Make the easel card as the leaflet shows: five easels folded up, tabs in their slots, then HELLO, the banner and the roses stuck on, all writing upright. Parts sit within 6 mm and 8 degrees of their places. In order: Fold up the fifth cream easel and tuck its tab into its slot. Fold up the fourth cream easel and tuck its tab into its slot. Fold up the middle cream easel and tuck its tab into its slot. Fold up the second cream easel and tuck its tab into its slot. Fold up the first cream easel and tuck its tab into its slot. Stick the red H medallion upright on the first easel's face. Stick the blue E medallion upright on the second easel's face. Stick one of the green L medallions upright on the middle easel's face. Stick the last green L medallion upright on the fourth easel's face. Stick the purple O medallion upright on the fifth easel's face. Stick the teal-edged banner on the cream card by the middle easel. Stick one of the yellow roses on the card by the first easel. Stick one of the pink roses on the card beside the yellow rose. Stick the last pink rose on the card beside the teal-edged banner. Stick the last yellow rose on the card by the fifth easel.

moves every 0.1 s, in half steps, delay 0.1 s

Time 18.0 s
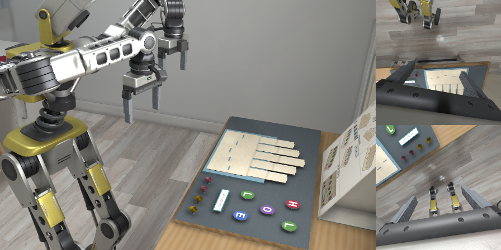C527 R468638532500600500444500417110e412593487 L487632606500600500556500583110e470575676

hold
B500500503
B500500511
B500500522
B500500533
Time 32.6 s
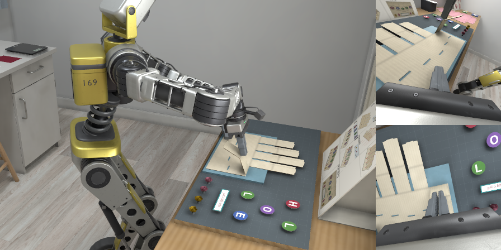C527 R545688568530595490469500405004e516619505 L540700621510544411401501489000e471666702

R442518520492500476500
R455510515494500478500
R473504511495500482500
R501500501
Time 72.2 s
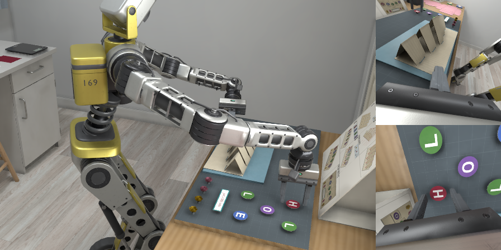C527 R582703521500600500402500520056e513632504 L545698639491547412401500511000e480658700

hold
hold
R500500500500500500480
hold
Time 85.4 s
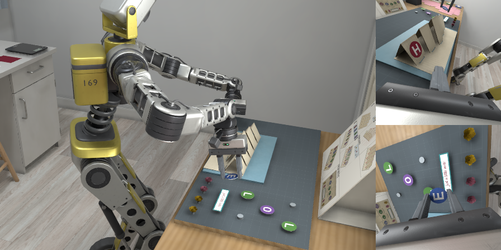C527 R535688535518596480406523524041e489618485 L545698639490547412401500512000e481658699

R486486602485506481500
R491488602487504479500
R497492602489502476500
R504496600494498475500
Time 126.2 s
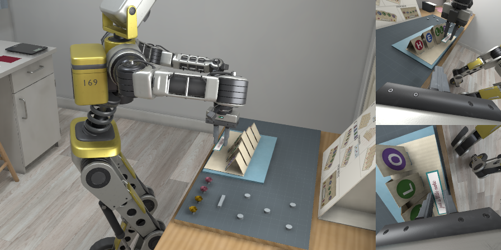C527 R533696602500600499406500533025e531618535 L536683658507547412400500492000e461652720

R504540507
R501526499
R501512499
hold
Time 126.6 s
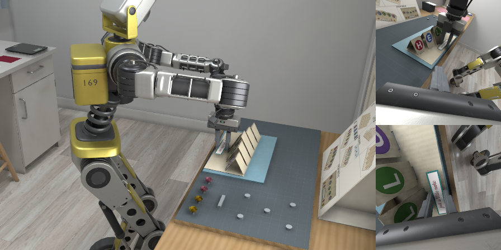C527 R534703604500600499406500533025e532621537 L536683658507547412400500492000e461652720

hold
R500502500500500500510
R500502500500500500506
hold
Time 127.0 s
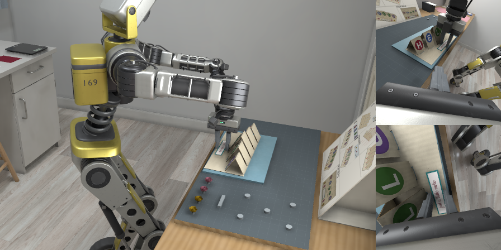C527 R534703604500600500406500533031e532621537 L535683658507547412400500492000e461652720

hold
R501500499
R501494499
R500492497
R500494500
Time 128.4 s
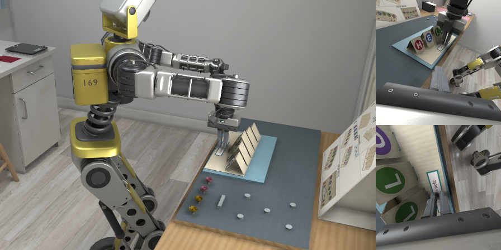C527 R534701604500600500406500533008e531620537 L536683658507547412400500492000e461652720

R500508500
R500508500
R500508500e502496504
hold
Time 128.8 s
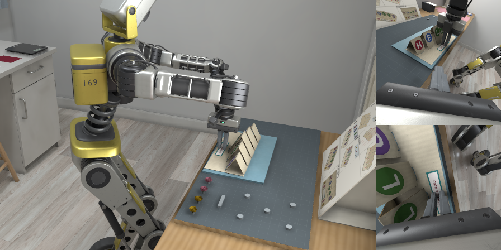C527 R534702604500600500406500533008e532620537 L535683658507547412400500492000e461653720

hold
hold
hold
R500504500
R500494500500500500529
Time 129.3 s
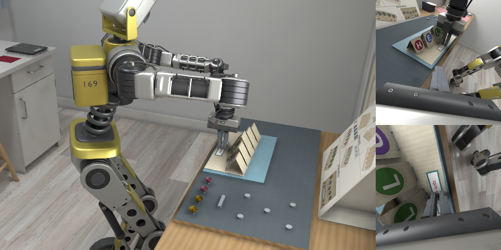C527 R534702604500600500406500533008e532620537 L535683658507547412400500492000e461653720

R497464494
R494438480
R483450445
R471480412 L500500500
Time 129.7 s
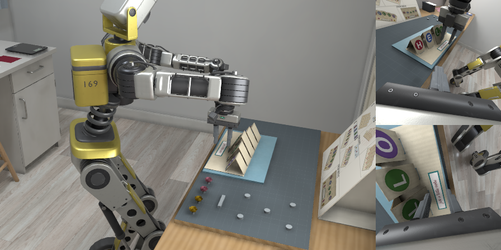C527 R533694601501600500406500533037e529615530 L535683658507547412400500492000e461653720

R466496393
R466498391
R466500391e432496397
R468502392
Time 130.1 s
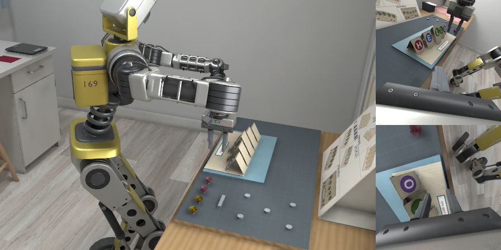C527 R526692581501600500406500533037e521615512 L536683658507547412400500492000e461653720

R468500392
R468500392
R469500393499498501500
R470500392
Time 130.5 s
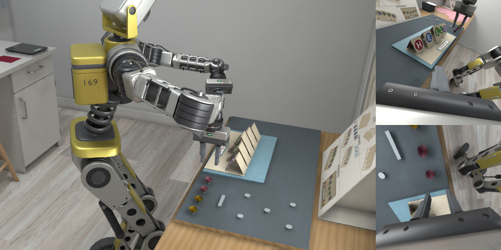C527 R518692555500600500406500533037e492618487 L535684658507547412400500492000e461652720

R472500390
R473500389e343538464
R473500389500498500500e350532484
R473502392e366520499
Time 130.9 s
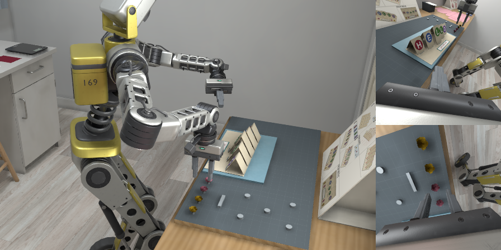C527 R512692531500600500405500532037e459625479 L535684658507547412400500492000e461652720

R475508393497498500500e391510510
R478514404e415506513
R486522440e455504510
R494528475
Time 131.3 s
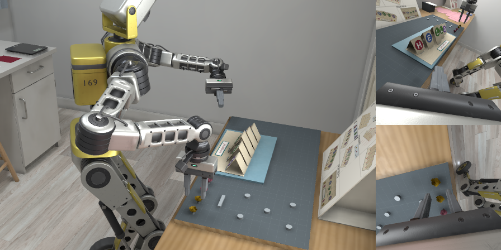C527 R506694510500600500405500531037e441627482 L535683658507547412400500492000e461652720

R498520493
hold
hold
R501500501
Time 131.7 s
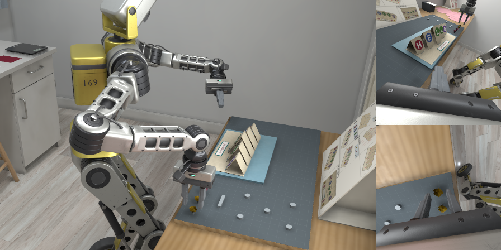C527 R506698508500600500405500531037e441627481 L535683658507547412400500492000e461652720

R501502501
R501514501
R501526501501500501500
R501524499
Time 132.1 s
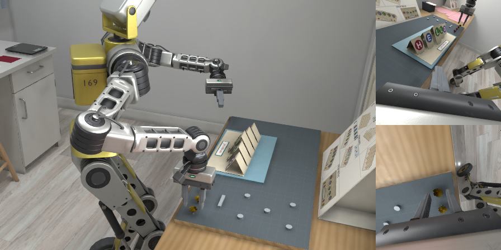C527 R506700509500600500405500531037e441627481 L535683658507547412400500492000e461652720

R501512499
R500504500
hold
hold
R500500500500500500482
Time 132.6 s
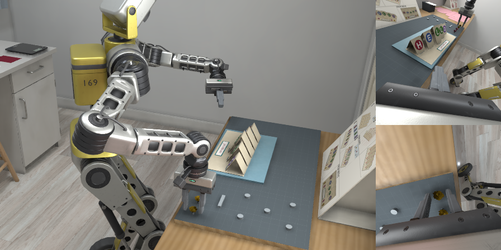C527 R506702509500600500405500531037e443626481 L536683658507547412400500492000e461652720

hold
hold
hold
R500498500
R500484500
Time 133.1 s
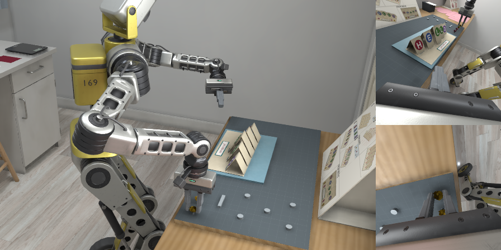C527 R506702509500600500405500531023e443626481 L536683658507547412400500492000e461652720

R502468504
R506454525e504504498
R511448552e527506495
R520466580500500500500e563498489
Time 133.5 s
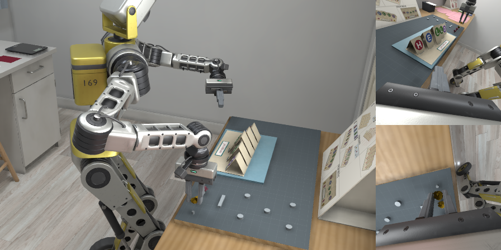C527 R507695512500600500405500531023e443626481 L535683658507547412400500492000e461652720

R528490601e607488489
R528502610500502500500e632484498
R527502611
R528502612
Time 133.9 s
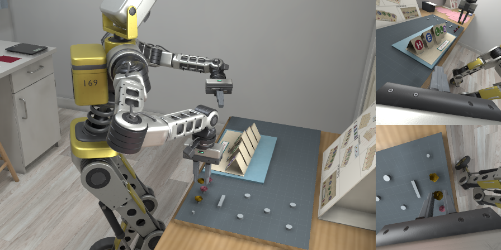C527 R514692537500600499405500531023e472623480 L536683658507547412400500492000e461652720

R530502611503502500500
R531502610
R532502611
R534500612
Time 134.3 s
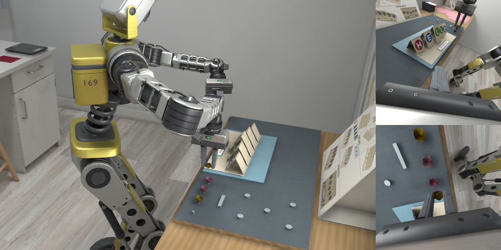C527 R519692557500600500405500532023e496617489 L536683658507547412400500492000e461652720

R534500609500502500500e603480601
R534500609e588486608
R535500611e572490607
R537500609
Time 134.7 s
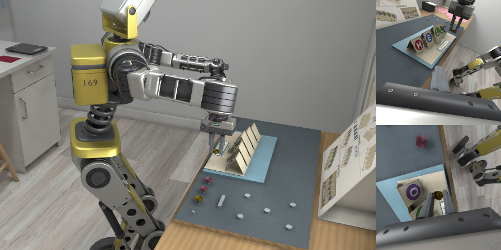C527 R528693584500600499406500533023e524613517 L536683658507547412400500492000e461652720

R537498609
R537500609
R537500609
R537500607
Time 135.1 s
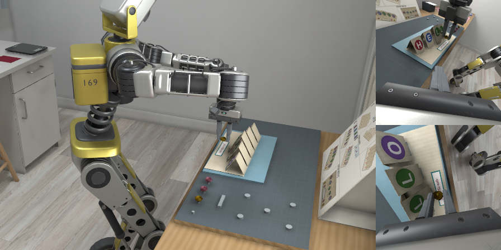C527 R535693605500600499406500533023e531614534 L536683658507547412400500492000e461652720

R537500607
R538504605
R535512597
R523532563
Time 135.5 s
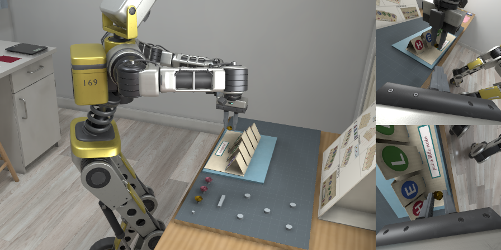C527 R543693628499600500406500533023e533617557 L536683658507547412400500492000e461652720

R511548527
R506542503
R504522498
R501506499
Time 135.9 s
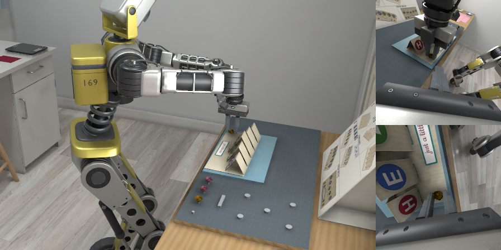C527 R545701634500600500406500533023e532624567 L536683658507547412400500492000e461652720

hold
hold
R501500499
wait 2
R500500500500500500510
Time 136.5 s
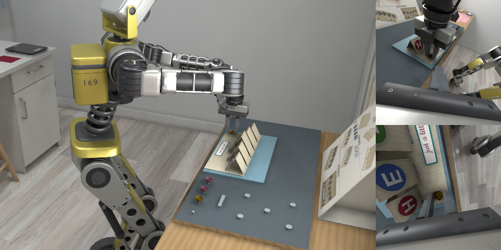C527 R545701634500600500406500533023e532624567 L536683658507547412400500492000e461652720

R500500500500500500508
hold
hold
R500494500
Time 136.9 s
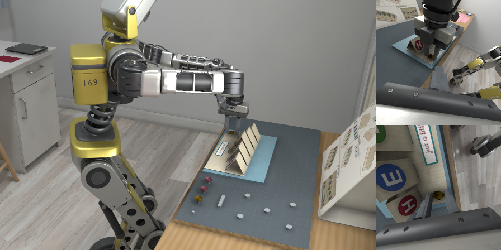C527 R545701634500600500406500533031e532624567 L536683658507547412400500492000e461652720

R500484500e501484501
R500480500
R500488500
hold
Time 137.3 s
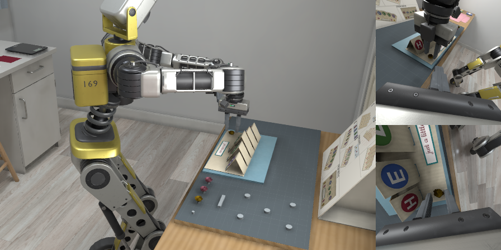C527 R545698634500600500406500533031e532621566 L536683658507547412400500492000e461653720

hold
R500500500500500500469
hold
R500500500
hold
